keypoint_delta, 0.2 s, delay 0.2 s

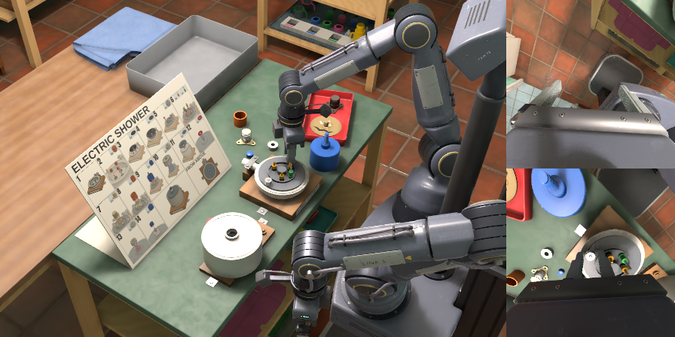R 94 1192 1244, 0 100 0, 19 0 -98, 28. L 104 1165 720, 0 100 0, 14 0 99, 110. Base. Camera 1277, 0 71 71, 100 0 0

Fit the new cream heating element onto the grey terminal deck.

R500452500481499511520499489 L500500500 B500500500
